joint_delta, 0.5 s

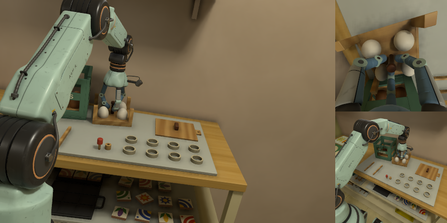R joints 12 38 65 2 67 -155, 588 -127 63, 0 0 -100, -79 61 0, 22, tips 0 -20 146, 16 9 146, -16 9 146. Torso joints 209. Base. Camera -518 -192 488, 93 -13 -35, -7 -98 18

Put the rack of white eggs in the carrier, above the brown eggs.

R500500500500500500490t500506500i495497500m505497500 B500500500
